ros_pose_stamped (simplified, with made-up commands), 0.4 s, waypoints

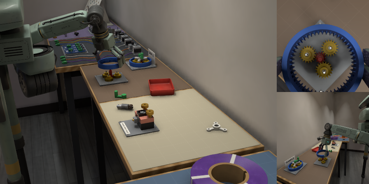R 549 312 85, 24 23 -94, 70 -71 0, 115. Base. Camera 248 -1211 592, 25 89 -39, 96 -29 -4
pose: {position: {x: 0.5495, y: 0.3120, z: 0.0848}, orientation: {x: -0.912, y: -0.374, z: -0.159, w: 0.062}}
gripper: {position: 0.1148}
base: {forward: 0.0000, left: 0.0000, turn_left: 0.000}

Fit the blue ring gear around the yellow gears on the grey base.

pose: {position: {x: 0.5473, y: 0.3173, z: 0.0757}, orientation: {x: -0.912, y: -0.373, z: -0.158, w: 0.066}}
gripper: {position: 0.1091}
base: {forward: -0.0002, left: -0.0001, turn_left: 0.000}
